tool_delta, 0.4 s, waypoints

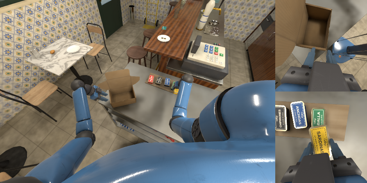R 356 748 519, 6 96 29, 98 0 -19, 57. L -250 683 397, 53 84 12, 24 -1 -97, 40. Base. Head -17 57. Camera 834, 0 83 55, 100 0 0

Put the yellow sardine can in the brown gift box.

R468386473506500480488 L449431436500518500500 B500500500
